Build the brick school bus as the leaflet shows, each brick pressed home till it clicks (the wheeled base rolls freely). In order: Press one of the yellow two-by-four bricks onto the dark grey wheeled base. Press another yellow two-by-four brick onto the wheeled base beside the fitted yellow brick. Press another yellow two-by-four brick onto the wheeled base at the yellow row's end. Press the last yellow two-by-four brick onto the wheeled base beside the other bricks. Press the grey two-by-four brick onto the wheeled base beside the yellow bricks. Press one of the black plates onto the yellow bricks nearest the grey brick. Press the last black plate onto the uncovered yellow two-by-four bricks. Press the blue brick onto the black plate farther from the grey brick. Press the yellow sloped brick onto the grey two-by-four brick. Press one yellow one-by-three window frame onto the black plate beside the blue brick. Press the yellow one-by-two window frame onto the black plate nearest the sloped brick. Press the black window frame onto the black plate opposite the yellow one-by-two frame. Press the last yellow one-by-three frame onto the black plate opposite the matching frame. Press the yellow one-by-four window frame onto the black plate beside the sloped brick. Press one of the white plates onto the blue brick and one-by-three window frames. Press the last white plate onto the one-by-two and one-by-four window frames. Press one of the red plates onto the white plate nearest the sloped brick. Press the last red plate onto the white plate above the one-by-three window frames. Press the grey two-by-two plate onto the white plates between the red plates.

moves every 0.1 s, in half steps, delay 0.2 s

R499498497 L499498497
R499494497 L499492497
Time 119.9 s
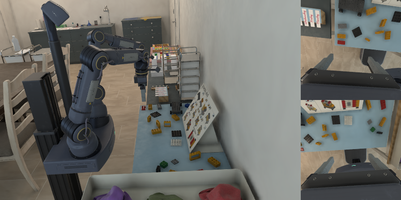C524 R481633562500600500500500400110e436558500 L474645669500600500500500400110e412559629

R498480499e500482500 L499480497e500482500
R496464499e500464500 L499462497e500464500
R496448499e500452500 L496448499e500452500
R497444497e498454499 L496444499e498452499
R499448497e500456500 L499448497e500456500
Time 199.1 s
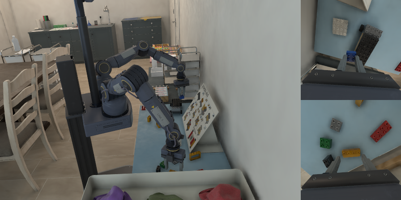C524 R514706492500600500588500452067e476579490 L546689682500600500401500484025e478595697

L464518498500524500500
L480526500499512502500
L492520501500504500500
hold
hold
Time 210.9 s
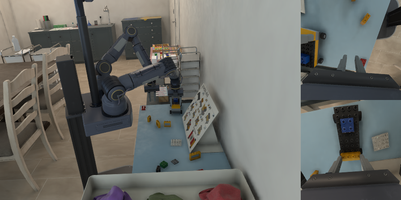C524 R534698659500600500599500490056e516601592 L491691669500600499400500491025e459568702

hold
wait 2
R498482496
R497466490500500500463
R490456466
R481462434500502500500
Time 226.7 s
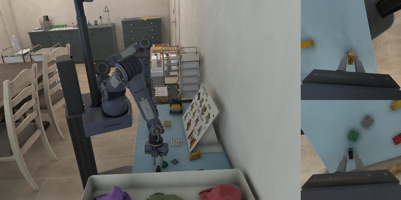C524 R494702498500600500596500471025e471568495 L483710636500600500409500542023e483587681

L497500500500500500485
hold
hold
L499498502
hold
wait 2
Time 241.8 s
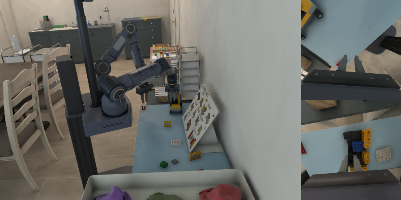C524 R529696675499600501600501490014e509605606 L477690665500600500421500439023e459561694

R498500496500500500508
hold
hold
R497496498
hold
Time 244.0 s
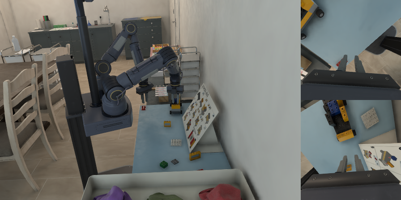C524 R532684637500600501593501464022e516582576 L477690664500600500421500438023e459561694

R508506387497524500500e494476424 L555504421500468500500
R508506387500524500500 L564506408500462500500
R508506384500524500500 L568504403500460500500
R508506384500524500500 L571506403500460500500
R507504389498524499500 L570506405500460500500e546536437
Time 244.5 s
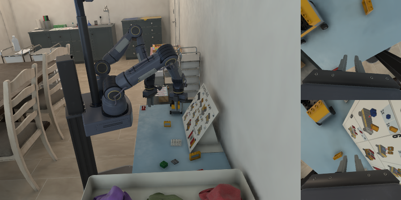C524 R534685608500600501583501445022e514574556 L490691647500600500440500420023e469565684

R508506387497524500500 L571508403500458500500e544540436
R508508387499524502500 L568512406500460497500e540542432
R509508385500524500500 L564520413500464497500
R509508390500524500500 L553528427498470499500
R509508390498524499500 L535534452500480500500
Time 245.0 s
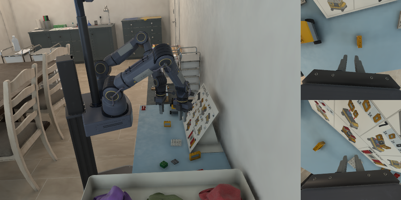C524 R537688579499600501570501428022e509570538 L508694623500600500471500404023e481574666

R511512387498524499500 L518538476500490500500
R513512388500524500500e479510440 L504526495
R512514392500524500500e481518441
R516518393498526499500 L499498502500500497500
R518522397498524499500
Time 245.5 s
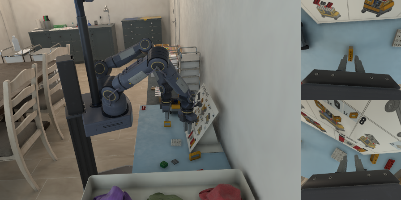C524 R540691551500600501553501415022e502569523 L514702614499600500483500401023e487583656

R520528401500524500500
R518534414500520500500
R511536444498514499500
R505532469498508499500
R501520488
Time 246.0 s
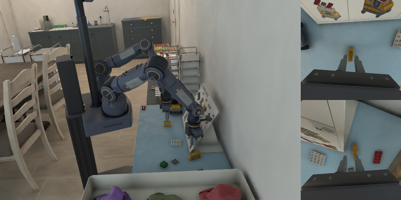C524 R545698526500600501535501406022e499576512 L514702614500600500483500401023e487583656

hold
hold
hold
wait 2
R498496506 L496498502
hold
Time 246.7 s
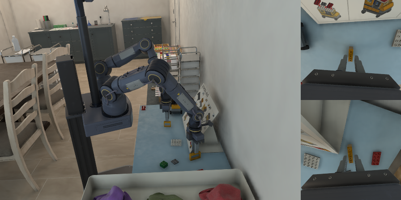C524 R546702523500600500533500406022e500580510 L514702614500600500483500401023e487583656

L498498503
hold
hold
L499510502500496500500
L499520502
L497530500500496500500
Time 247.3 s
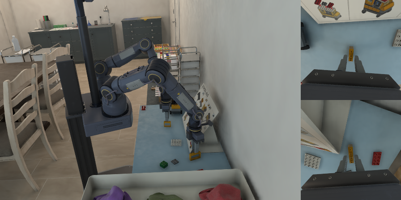C524 R546702524500600500533500406022e501580511 L514701614500600500483500401023e486583656

L497532500
L497524500
L496512502
L499504502
hold
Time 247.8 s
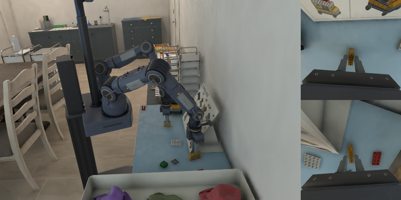C524 R546702524500600500533500406022e501580511 L514708614500600500486500401023e488587654

hold
L497498500500500500485
hold
hold
hold
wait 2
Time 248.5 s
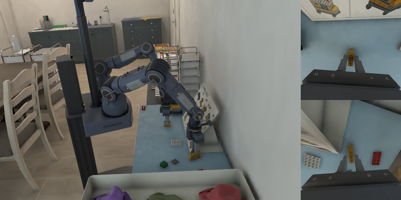C524 R546702524500600500533500406022e501580511 L514709614500600500486500401019e488588654

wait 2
L499482504498498499500
L499464512498494499500
L505448531500482500500
L508444550502470501500
L511448563500464500500e479464552
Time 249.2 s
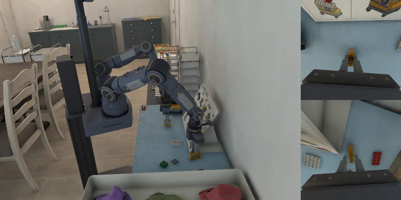C524 R546702524500600500533500406022e501580511 L515705615501600500488500401015e487585655

L510458567500462500500
L512464568500460500500
L512466568500458500500
L512468565500460500500
L512468568500460500500
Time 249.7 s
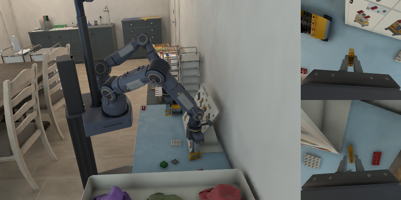C524 R546702524500600500533500406022e501580511 L517694628500600500515500401015e482575666

L512470568500460500500
L512472568500460500500
L512476565500460500500
L513476567500460500500
L513478567500460500500
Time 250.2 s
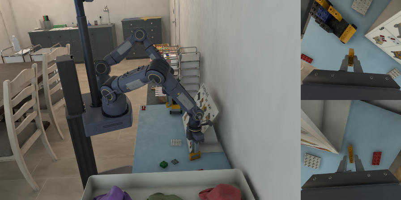C524 R546702524500600500533500406022e501580511 L521686647500600500552500414015e476570675

L512480568500460500500
L510482567500460500500
L510484564500460500500
L512488565500460500500e492506524
L512494565500460500500e495510524
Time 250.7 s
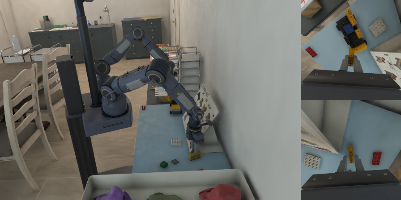C524 R546702524500600500533500406022e501580511 L525681662500600500576500435015e472567682

L511500563500460500500e499512522
L511504563501460498500e504516518
L512516561501460498500
L510524557500464500500
L508532543500472500500
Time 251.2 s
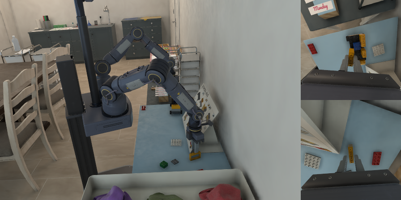C524 R546702524500600500533500406022e501580511 L528680680500600500595500470015e470569688

L502534524500484500500
L500522510
hold
L499498502
hold
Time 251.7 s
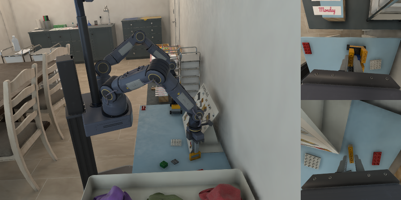C524 R546702524500600500533500406022e501580511 L530687689499600500599501490015e473575690

hold
L497498500500498500500
hold
L497498500500500500500
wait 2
R497510500 L498500496
R497524500 L496500492
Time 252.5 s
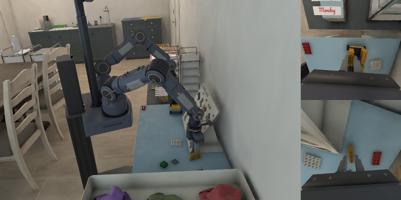C524 R546702524500600500533500406022e501580511 L530687689499600500600501490015e473575690

R499534502 L496506492
R500534500 L497514498
R499524502 L497520500
R497512500500500500485 L499520502
L500518500
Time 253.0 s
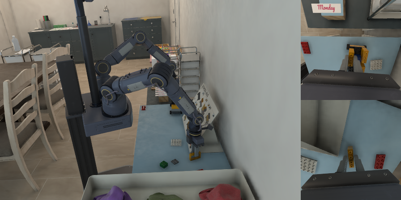C524 R546709524500600500533500406022e503584511 L530689688499600500600501490015e474575689

R497500500 L500514500
L499510502
hold
L496504502
L494500501
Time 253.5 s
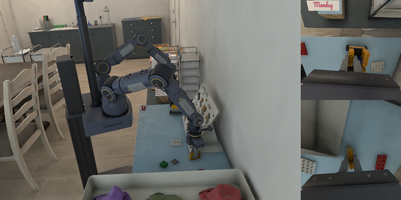C524 R546710524500600500533500406015e504586511 L531693688499600500600501490015e476578689

L497500500
L503500500
L503504500
L500508500
L497512500
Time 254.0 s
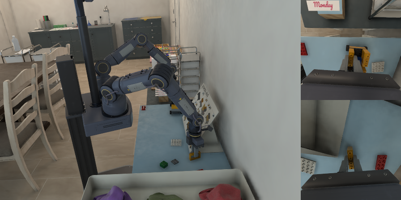C524 R546710524500600500533500406014e504586511 L531694688499600500600501490015e476579689

L497514500
L497514500
L497518500
hold
hold
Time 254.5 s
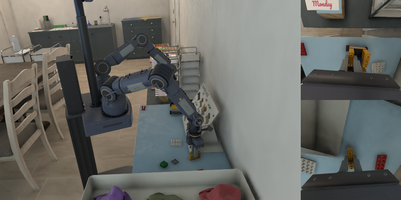C524 R546710524500600500533500406014e504586511 L531694688499600500600501490015e476580689

L498508503
L496502502500500500510
L497500500500500500508
hold
hold
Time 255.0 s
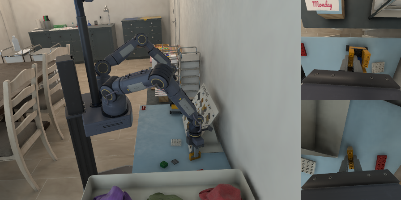C524 R546710524500600500533500406014e504586511 L531694688499600500600501490015e476579689

hold
hold
hold
hold
R497480500 L499480502
R492460501500504500500e484474495 L496460499
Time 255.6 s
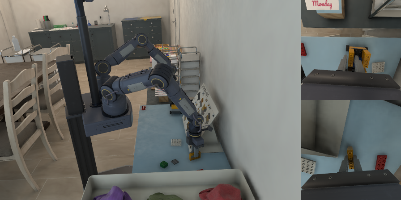C524 R546710524500600500533500406014e504586511 L531695688499600500600501490023e476579689

R467438508500512500500 L486446492498506499500
R444428519500522500500 L471450482500512500540
R439428547500526500500 L447466464500524500540
R445442572500524500500 L426486449500532500540e471458496
R460460595499520502500 L415502440500538500540
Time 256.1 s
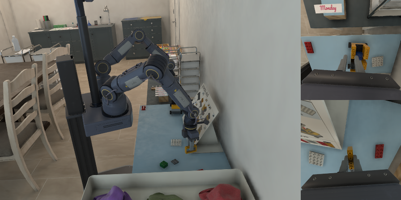C524 R539697527500600500523500403014e498575512 L527685685500600500599500485023e472572689

R472470606500516500500 L413508439500540500540
R485478613502512501500 L412512438500540500530
R489482613502510501500e522490558 L410512437500540500500
R494486617500508500500e527496562 L408512436500540500500
R495488615500508500500 L412514438500540500500
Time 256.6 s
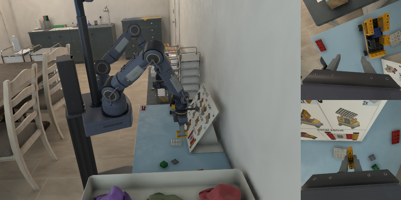C524 R531688552500600500508500400014e498562526 L506686670500600500588500452067e466562685

R498490615500506500500 L416514442499538502500
R498490615500506500500 L421514445499534502500
R500490616501506498500 L437510457500526500500
R501492614503506500500 L455506470500520500500
R502494616 L477502484
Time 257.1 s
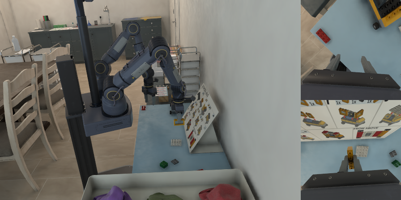C524 R531686581500600500502500400014e504562544 L485689655500600500568500426067e466557673

R504494617500504500500
R503492618500506500500e516524573 L497500500
R501494617e511526573
R502494616501504498500e510530574
R504496614501504498500e506532576
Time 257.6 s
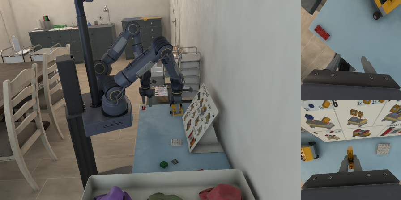C524 R532684611500600500497500400014e508566563 L481690652500600500563500422067e467556666

R504496617501506498500e505536578
R504498614
R504500614500504500500
R503504611500504500500
R504510607501504498500
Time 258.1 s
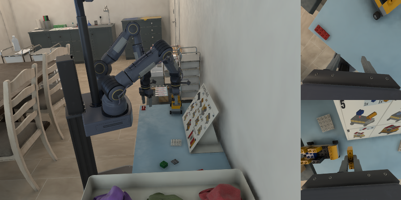C524 R533684640500600500494500400014e510574582 L481690652500600500563500422067e467556666

R503516594501504498500
R503524564
R501526536
R501518513
hold
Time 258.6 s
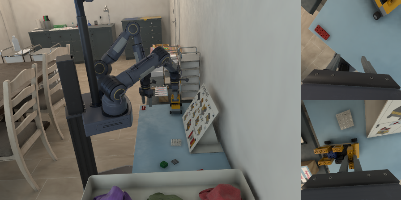C524 R534688663500600500490500400014e507587601 L481690652500600500563500422067e467556666

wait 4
R500498497 L500500497
R499498494
hold
hold
R498500499
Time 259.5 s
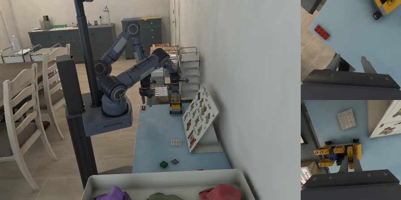C524 R534690664500600500490500400014e507589602 L481690652500600500563500422067e467556666

hold
hold
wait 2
R498506499
R497514500
R498516499
